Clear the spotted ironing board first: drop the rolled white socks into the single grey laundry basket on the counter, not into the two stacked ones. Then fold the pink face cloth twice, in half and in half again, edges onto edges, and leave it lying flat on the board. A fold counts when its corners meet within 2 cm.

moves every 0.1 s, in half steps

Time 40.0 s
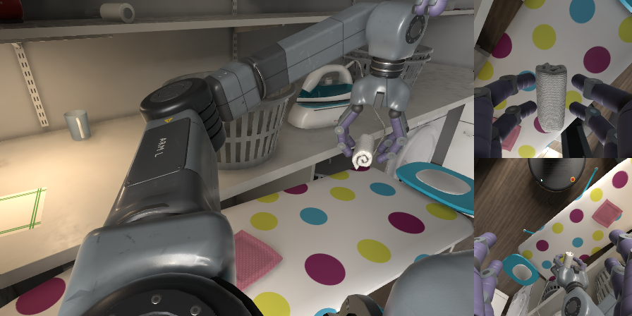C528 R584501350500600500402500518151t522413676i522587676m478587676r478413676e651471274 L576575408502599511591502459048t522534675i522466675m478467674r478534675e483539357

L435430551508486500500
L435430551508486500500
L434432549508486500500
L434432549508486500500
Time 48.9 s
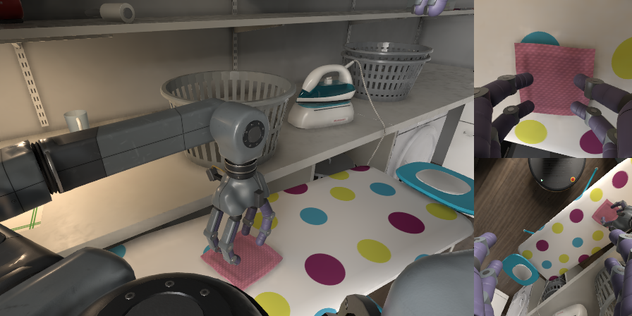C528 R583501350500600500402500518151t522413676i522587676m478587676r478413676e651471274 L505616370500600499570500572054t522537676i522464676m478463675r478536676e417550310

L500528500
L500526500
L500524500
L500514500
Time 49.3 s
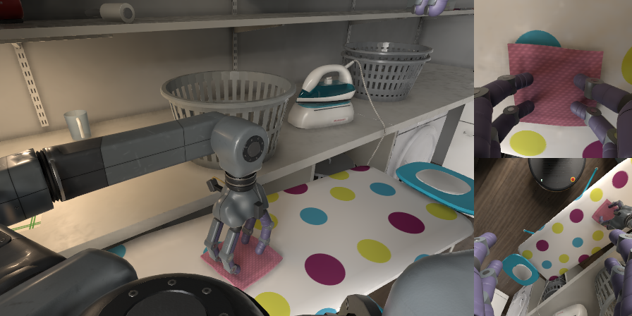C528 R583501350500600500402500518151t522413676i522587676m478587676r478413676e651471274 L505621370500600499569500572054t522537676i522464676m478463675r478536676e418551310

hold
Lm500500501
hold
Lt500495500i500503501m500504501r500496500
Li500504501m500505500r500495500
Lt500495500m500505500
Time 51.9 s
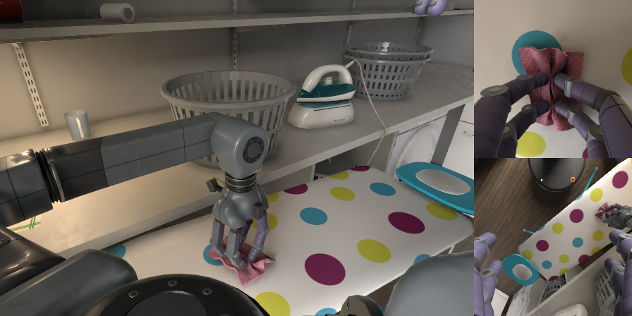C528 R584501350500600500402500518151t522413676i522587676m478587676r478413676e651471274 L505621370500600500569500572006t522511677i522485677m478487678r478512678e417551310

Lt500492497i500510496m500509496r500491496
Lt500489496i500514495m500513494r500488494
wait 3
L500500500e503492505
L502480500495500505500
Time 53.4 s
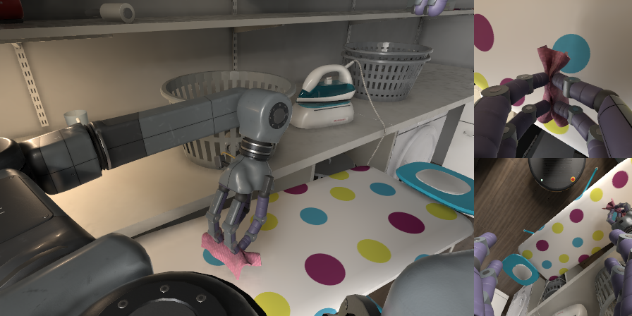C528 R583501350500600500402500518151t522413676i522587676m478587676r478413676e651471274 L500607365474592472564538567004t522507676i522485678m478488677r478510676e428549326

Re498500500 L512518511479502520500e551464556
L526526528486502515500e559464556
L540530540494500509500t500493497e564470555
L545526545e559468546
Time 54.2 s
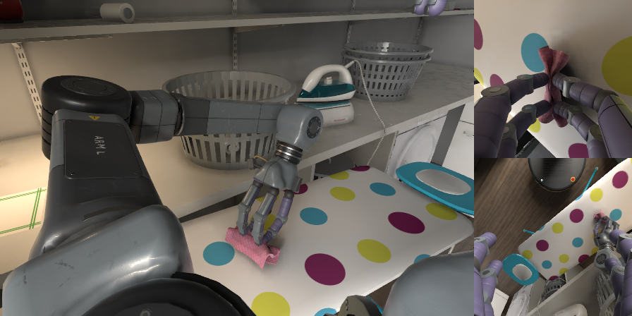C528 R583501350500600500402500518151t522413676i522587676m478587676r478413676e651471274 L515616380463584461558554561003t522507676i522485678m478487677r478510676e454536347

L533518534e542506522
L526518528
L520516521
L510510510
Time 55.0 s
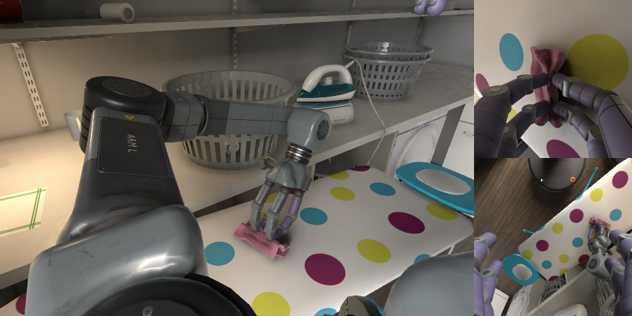C528 R583501350500600500402500518151t522413676i522587676m478587676r478413676e651471274 L521620387463585462559553561003t522507676i522485678m478487677r478510676e463538351

Lt500500498i500507496m500506496r500497498
L500498500t500512500i500496498m500493498r500509500
Lt500520500i500487499m500485499r500518501
Lt500519500i500484500m500484500r500519501
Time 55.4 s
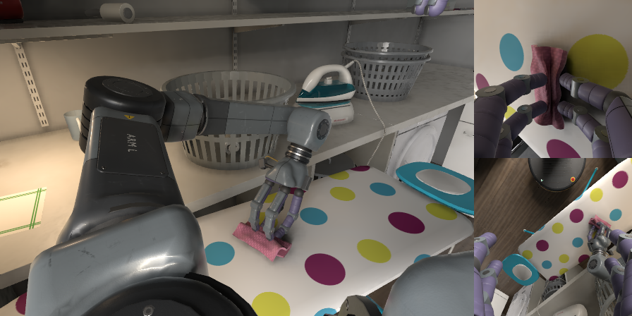C528 R583501350500600500402500518151t522413676i522587676m478587676r478413676e651471274 L521620387463585462559553561022t522521676i522479676m478479676r478521676e463538351

Li500488500m500488500r500513500
Lt500508501i500495500m500495500
Lt500507501r500505500
Lr500504501
L502502500t500507502r500504501
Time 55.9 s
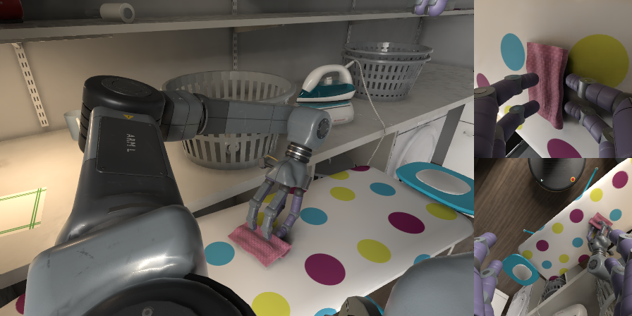C528 R583501350500600500402500518151t522413676i522587676m478587676r478413676e651471274 L521620387463585462559553561036t522526674i522471676m478471676r478527675e463537351

Lt500507502
L500502500t500507502r500504501
L500502500t500507502
Lt500507502r500503501
L502500502t500507502
L508490508500498498500r500502501
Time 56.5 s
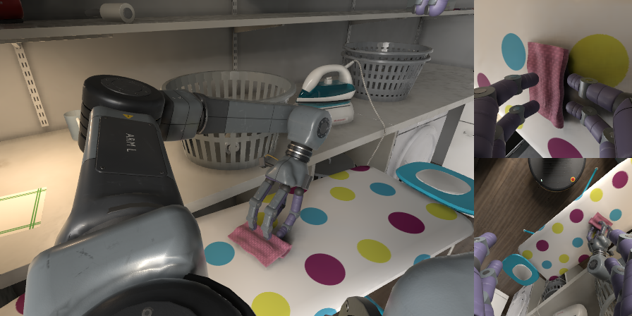C528 R583501350500600500402500518151t522413676i522587676m478587676r478413676e651471274 L521619387463585462559553561039t522529676i522471676m478471676r478530676e463537351

L515478516502496498500t500506502r500500501
L510468510508490493500t500501501r500498500
L500464500515484489500t500496499
L492464492517478487500t500494499r500498499
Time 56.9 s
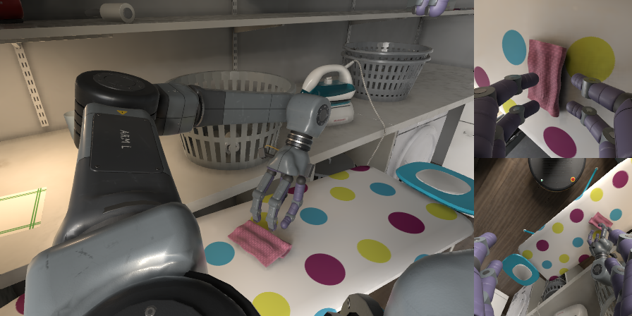C528 R584501351500600500402500518151t522413676i522587676m478587676r478413676e651471274 L523613389470589465556546569043t522533677i522471676m478471676r478530677e459535350

L490464492519474488500
L492470492517472489500
L495474495516472491500
L495478495513470495500
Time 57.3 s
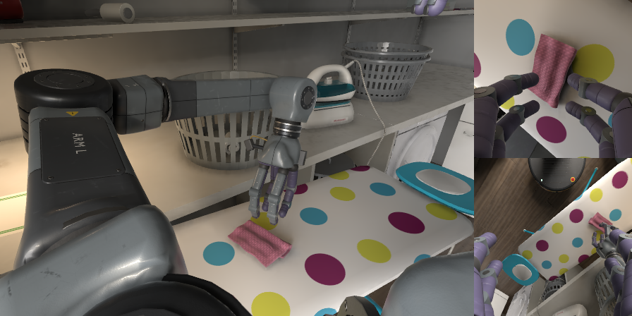C528 R583501350500600500402500518151t522413676i522587676m478587676r478413676e651471274 L522607388483594472545533583039t522529676i522471676m478471676r478529676e448533343

L493482494511468496500
L493486494511468496500
L495488495511468498500
L495488495510468500500e478492481
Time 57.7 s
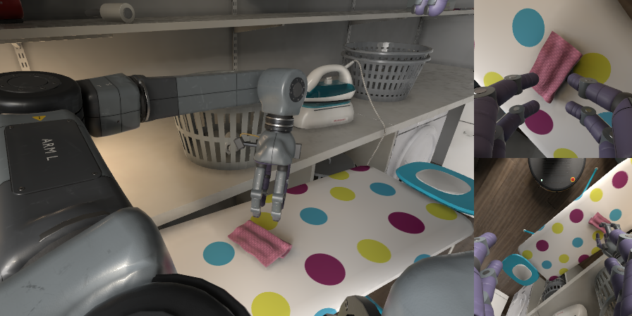C528 R583501350500600500402500518151t522413676i522587676m478587676r478413676e651471274 L521603387492597479522522595039t522529676i522471676m478471676r478529676e441533338

L497490495508466500500e480492481
L497492495508466500500
L495494495508468500500
L497492497508468502500
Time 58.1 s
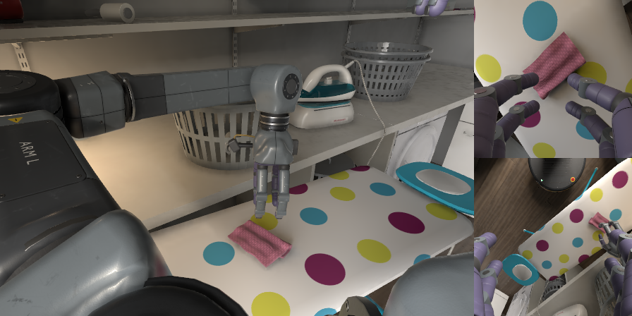C528 R584501350500600500402500518151t522413676i522587676m478587676r478413676e651471274 L520602386496599484500516599038t522529676i522471676m478471676r478529676e437532334

L497494495506466501500
L497494495506466501500
L497494495508468502500
L497494495508468502500
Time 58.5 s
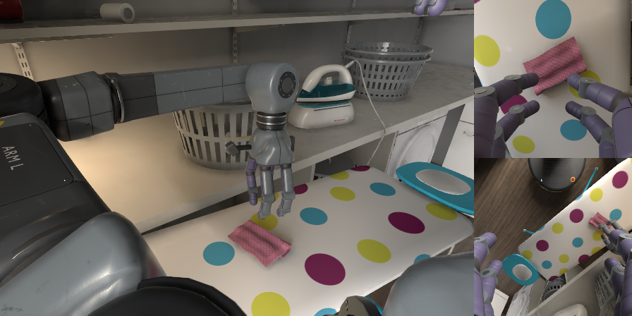C528 R583501350500600500402500518151t522413676i522587676m478587676r478413676e651471274 L519600385499599489471510595038t522529676i522471676m478471676r478529676e434532331

L497494495506466501500
L497494497506466499500
L497494497508466500500e489490485
L497494495508466502500
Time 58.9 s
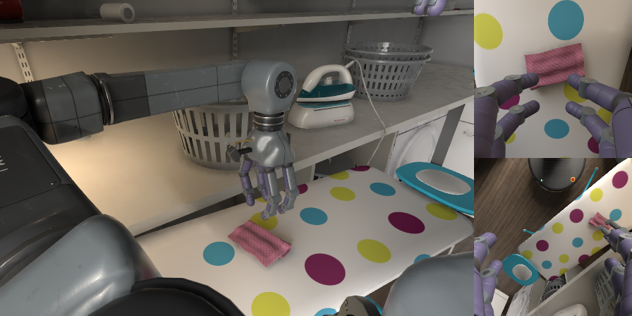C528 R583501350500600500402500518151t522413676i522587676m478587676r478413676e651471274 L519599385501600495447505585038t522529676i522471676m478471676r478529676e431531328

L497494495506468501500
L497496495506470501500
L498496498506474501500
L498498498502486500500
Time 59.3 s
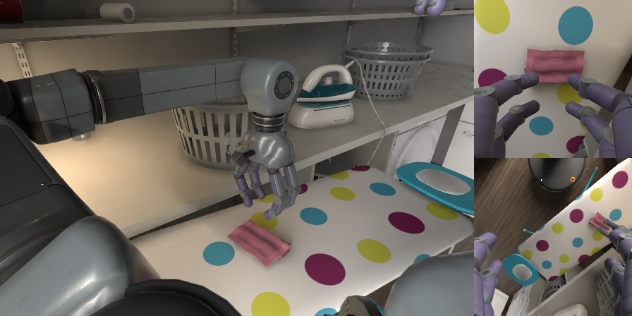C528 R583501350500600500402500518151t522413676i522587676m478587676r478413676e651471274 L518598384500600499431501572038t522529676i522471676m478471676r478529676e429531326

hold
L500500500
hold
L500500500500502500500t500496499i500504500m500504500r500496500
L498504498500514500500i500505499m500505499r500496499
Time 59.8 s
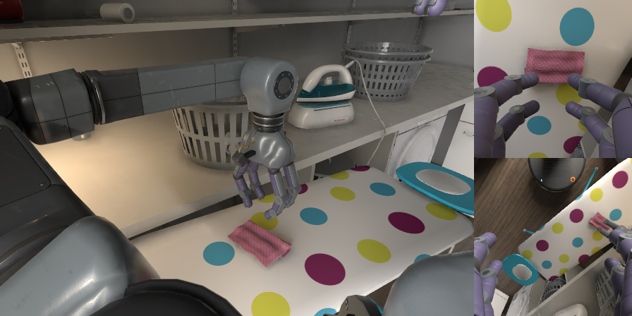C528 R583501350500600500402500518151t522413676i522587676m478587676r478413676e651471274 L518598384500600500428500570037t522528676i522472676m478472676r478528676e429531326

L495506497500526500500i500503500m500503500r500497500
L493510494500532500500t500497499i500504499m500503499r500497499
L493510494500534500500t500495499i500507498m500507498r500493498
L495510495500536500500t500499500i500502500m500502500r500499500
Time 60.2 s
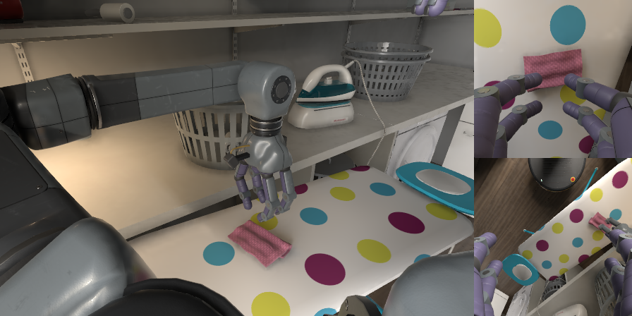C528 R583501350500600500402500518151t522413676i522587676m478587676r478413676e651471274 L517600383500600500446500584027t522523675i522477675m478477675r478523675e428532325

L495510495500536500500t500497499i500505499m500505499r500495499
L493510494500534500500t500503501i500496501m500497501r500503501
L493510494500534500500i500497501m500497501r500503501
L493510494500536500500
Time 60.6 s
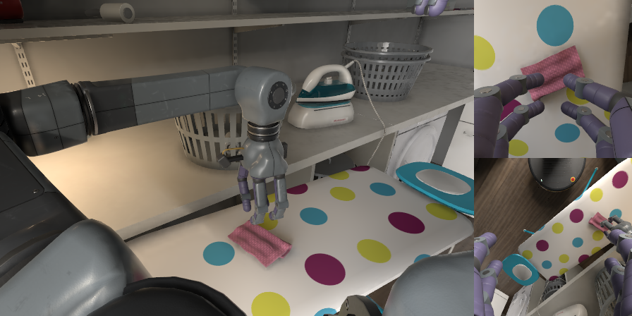C528 R583501350500600500402500518151t522413676i522587676m478587676r478413676e651471274 L515602382500600500471500596027t522524675i522477675m478478675r478523675e427534323

L493510494500536500500
L493510494500534500500
L495510495502534500500e495496493
L495510495502536500500
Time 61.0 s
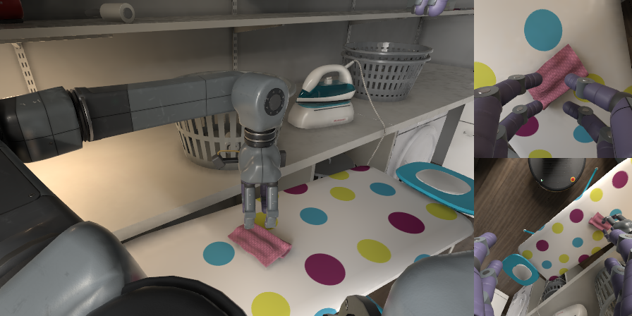C528 R583501350500600500402500518151t522413676i522587676m478587676r478413676e651471274 L514604381500600500497500600029t522525676i522476676m478476676r478524676e426534322

L493510496500536500500
L493512496500534500500
L493510494500534500500
L493510494500536500500
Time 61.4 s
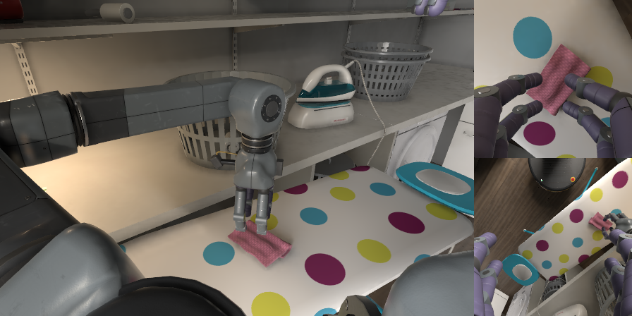C528 R583501350500600500402500518151t522413676i522587676m478587676r478413676e651471274 L513607380500600500521500598029t522525676i522476676m478476676r478524676e424536321

L495510495500536500500
L495510495500534500500
L493510494500534500500
L493510494500536500500
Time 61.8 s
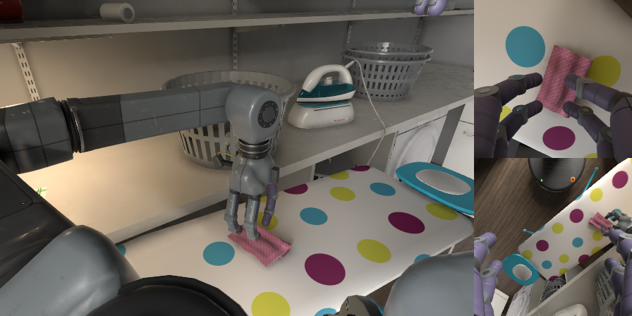C528 R583501350500600500402500518151t522413676i522587676m478587676r478413676e651471274 L511609378500600500550500587029t522525676i522476676m478476676r478524676e423537319

L493512494500534500500
L493514496500532500500
L495518497500528500500
L497524497500518500500
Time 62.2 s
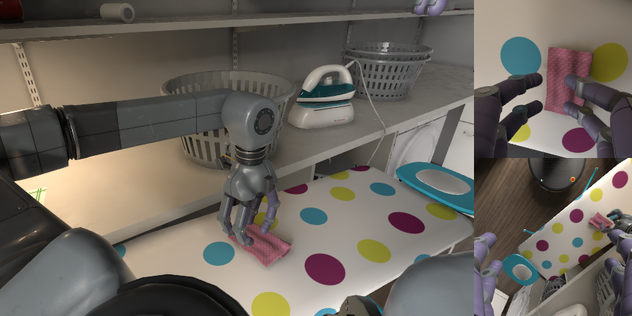C528 R583501350500600500402500518151t522413676i522587676m478587676r478413676e651471274 L510612378500600500570500572029t522525676i522476676m478476676r478524676e422538318

L498528498500508500500
L500528500e505498505
L500530500
L502530500
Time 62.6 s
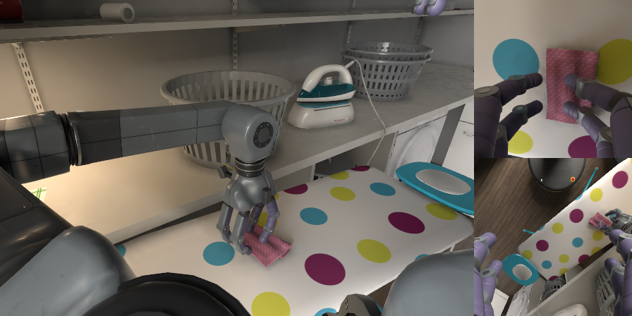C528 R583501350500600500402500518151t522413676i522587676m478587676r478413676e651471274 L509619378500600500572500569029t522525676i522476676m478476676r478524676e422539318

L500528498500500500500
L500516500
hold
Lr500501501
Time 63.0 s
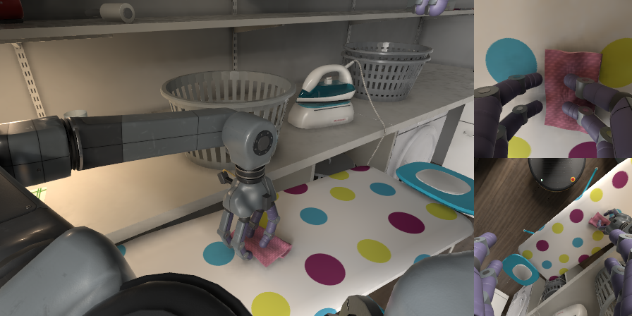C528 R583501350500600500402500518151t522413676i522587676m478587676r478413676e651471274 L510622378501600501572499569028t522524675i522476676m478476676r478524675e423540319

hold
Lt500497501i500504500m500504500r500498501
Li500505500m500505500r500497501
Lt500496501
Lt500495500i500505500m500505500r500496501
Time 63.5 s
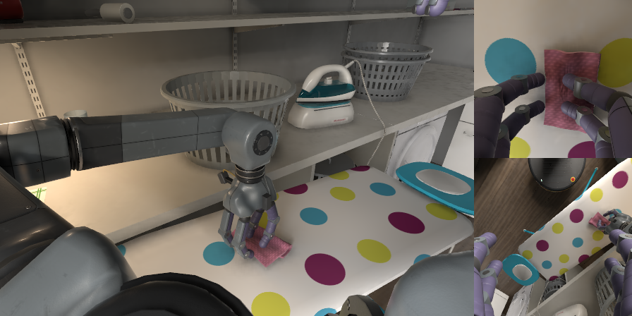C528 R584501350500600500402500518151t522413676i522587676m478587676r478413676e651471274 L510622378501600501572499569023t522522676i522479676m478479676r478522676e422540318

Lt500494500i500505500m500505500r500496500
Lt500494500i500505500m500505500r500495500
Lt500495500i500505500m500505500r500495500
Lt500494500i500505500m500505500
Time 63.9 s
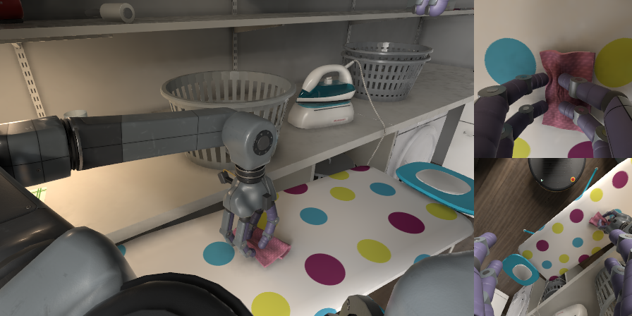C528 R584501350500600500402500518151t522413676i522587676m478587676r478413676e651471274 L510621378501600501573499569011t522515676i522485676m478485676r478517675e422540318

Lt500494500i500505500m500505500r500496501
Lt500495500i500505500m500505500r500496501
Lt500495500i500506500m500506500r500496501
Lt500499500i500506500m500506500r500495500
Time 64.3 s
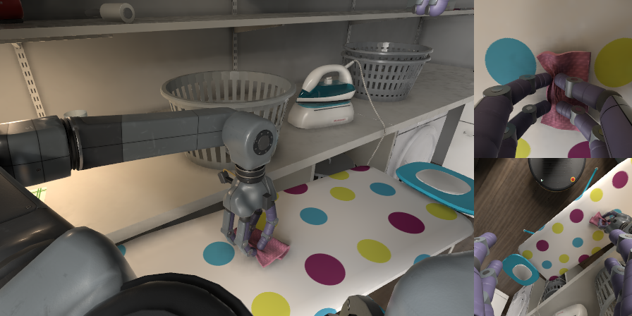C528 R584501350500600500402500518151t522413676i522587676m478587676r478413676e651471274 L510621378501600501573499569002t522510677i522489677m478489677r478514676e422540318

L497510497i500507499m500507499r500494500
Li500508499m500508499r500494500
Lt500498499i500504499m500504499r500499500
Lt500492497i500510495m500510495r500492496
Lt500487495i500517491m500517491r500485493
Lt500484493i500522489m500522489r500480491
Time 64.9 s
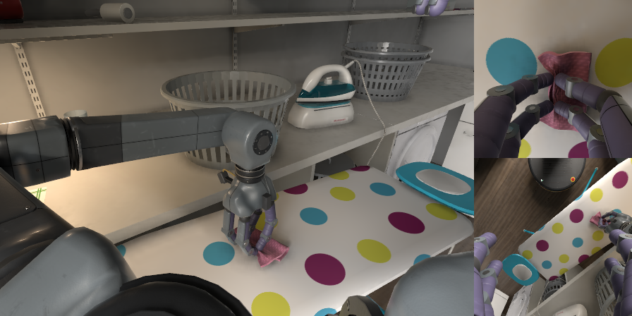C528 R584501350500600500402500518151t522413676i522587676m478587676r478413676e651471274 L510621378501600501572499569000t522510677i522491677m478492677r478511676e422540318

L498506498
L498488500
L500466500
L502448502
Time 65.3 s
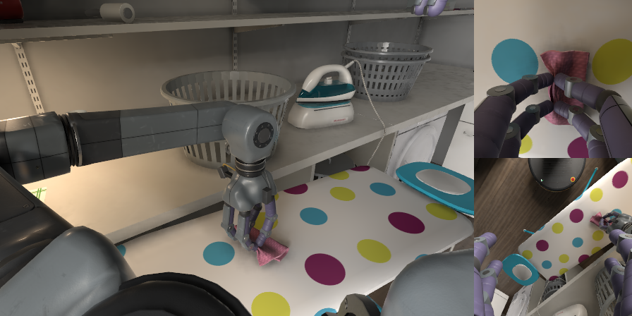C528 R583501350500600500402500518151t522413676i522587676m478587676r478413676e651471274 L510617378500600500572500569000t522510676i522491677m478493677r478511676e422539318

L503442503
L503442503
L503442503
L503442503
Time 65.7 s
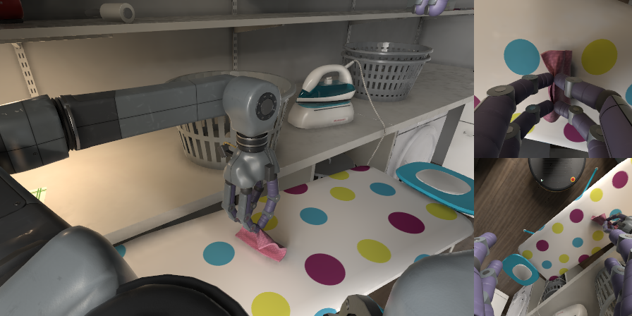C528 R583501350500600500402500518151t522413676i522587676m478587676r478413676e651471274 L510603378500600500572500569000t522510676i522491677m478493677r478511676e423537318

L503442503e505480503
L503444503
L503444503
L503448503
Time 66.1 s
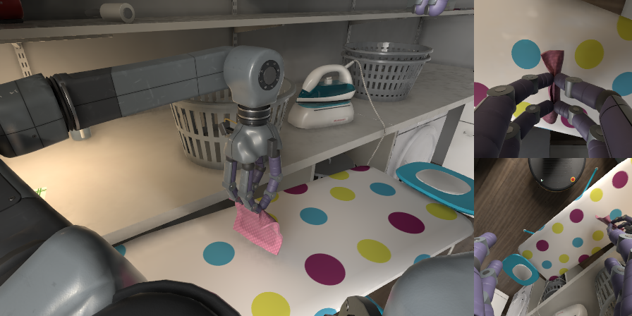C528 R584501350500600500402500518151t522413676i522587676m478587676r478413676e651471274 L511592379500600500572500569000t522510676i522491677m478493677r478511676e424533319

L503456503
L502476500
L500494500
L500500500
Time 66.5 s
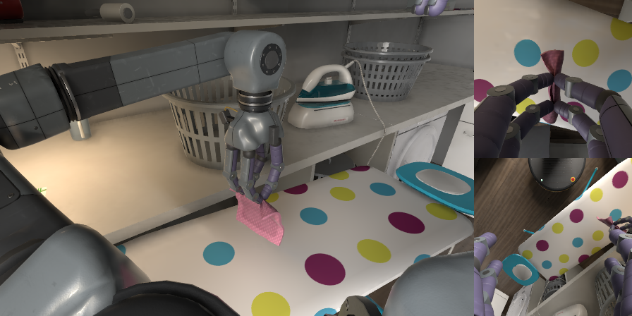C528 R583501350500600500402500518151t522413676i522587676m478587676r478413676e651471274 L511586379500600500572500569000t522510676i522491677m478493677r478511676e424532320

hold
hold
hold
hold
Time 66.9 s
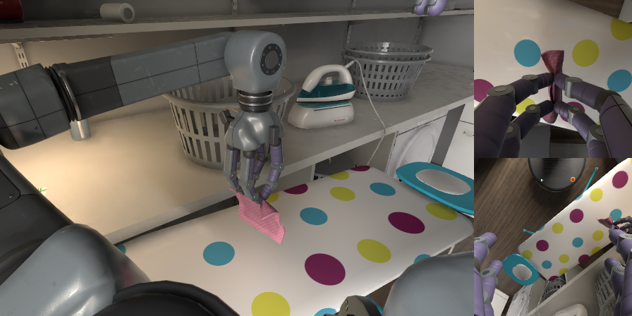C528 R583501350500600500402500518151t522413676i522587676m478587676r478413676e651471274 L511587379500600500572500569000t522510676i522491677m478493677r478511676e424532320

hold
hold
hold
hold
